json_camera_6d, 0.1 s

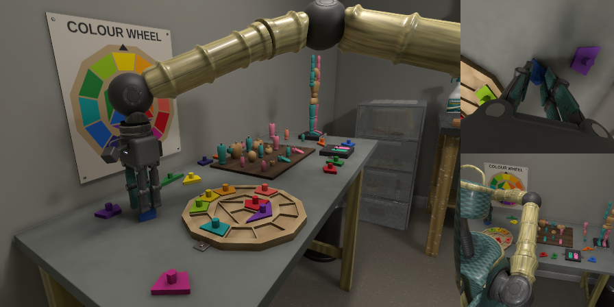R -191 104 605, 4 96 27, -73 -16 66, 25. Base. Camera 297, -4 -96 -27
{"arm": {"position": [-0.191, 0.104, 0.605], "rotation": [-0.681, 0.225, -0.697, -0.731, -0.158, 0.663], "gripper": 0.025}, "base": [0.000, 0.000, 0.000]}

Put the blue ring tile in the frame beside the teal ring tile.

{"arm": {"position": [-0.190, 0.109, 0.607], "rotation": [-0.681, 0.223, -0.697, -0.731, -0.158, 0.664], "gripper": 0.000}, "base": [0.000, 0.000, 0.000]}
